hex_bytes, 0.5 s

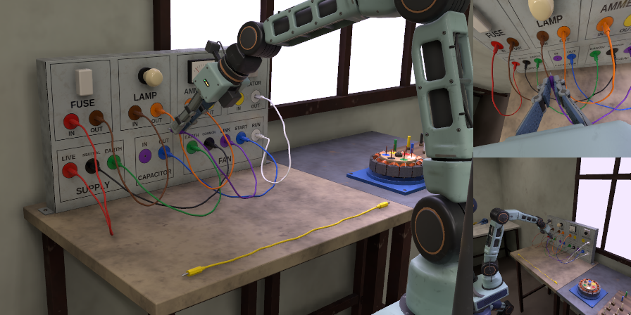R -115 303 1309, -58 70 41, 61 4 79, 11. Base. Camera 504, 1 28 96, 100 -2 0

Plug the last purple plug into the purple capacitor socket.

836870B6A6538299D6FFF800800800
